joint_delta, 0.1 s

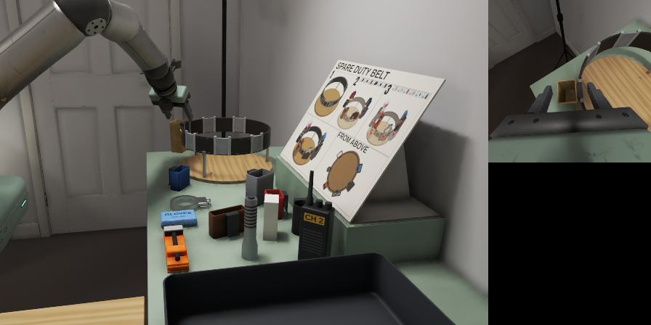R joints 11 49 66 101 -66 26 -156, 544 413 158, 32 56 -76, 87 -50 0, 67. Torso joints 520. Camera 448 -888 434, 22 92 -32, 97 -23 2

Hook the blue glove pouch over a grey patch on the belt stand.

R549482544517536525469500
